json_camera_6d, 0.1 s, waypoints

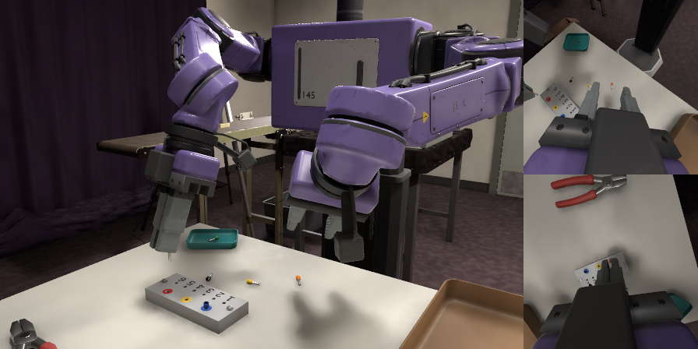R -128 88 585, -24 97 -1, -65 -16 75, 5. L 67 63 588, -14 51 85, 97 23 2, 40. Camera 1113, 0 -97 -24
{"right": {"position": [-0.128, 0.088, 0.585], "rotation": [-0.723, -0.189, -0.665, -0.646, -0.156, 0.747], "gripper": 0.005}, "left": {"position": [0.067, 0.063, 0.588], "rotation": [0.181, -0.832, 0.524, 0.974, 0.225, 0.021], "gripper": 0.040}}

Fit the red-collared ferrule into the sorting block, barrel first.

{"right": {"position": [-0.133, 0.119, 0.585], "rotation": [-0.704, -0.147, -0.695, -0.672, -0.177, 0.719], "gripper": 0.004}, "left": {"position": [0.070, 0.062, 0.588], "rotation": [0.182, -0.834, 0.521, 0.975, 0.224, 0.017], "gripper": 0.040}}
